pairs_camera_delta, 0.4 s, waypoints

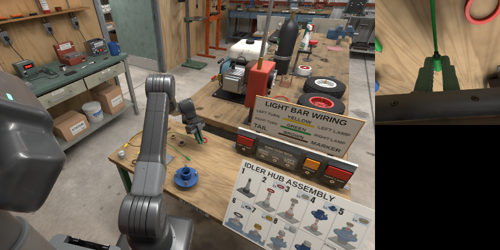R 76 93 1162, 34 89 29, 72 -45 53, 12. Base. Camera 852, -4 -79 -61

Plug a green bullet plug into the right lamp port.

position x=-56 y=-114 z=-77 rotation rx=-1.2 ry=-9.0 rz=-6.4 grip=-12 | base forward=+0 left=+0 turn_left=+0.0
